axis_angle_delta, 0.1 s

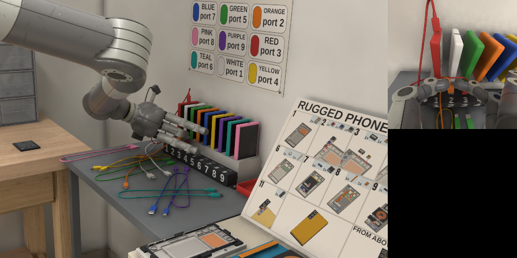R 785 -73 74, 81 -39 -44, -41 -91 6, 12, tips 0 -19 157, 30 122 159, 0 17 160, -30 124 157. Base. Camera -263 -810 473, 80 53 -29, 56 -83 4

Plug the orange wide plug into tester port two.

position: 0.2 -0.1 0.0; thumb: 0.0 0.0 0.0; index: 0.0 0.3 -0.3; middle: 0.0 0.0 0.0; ring: 0.0 0.0 0.0
base: 0.0 0.0 0.0
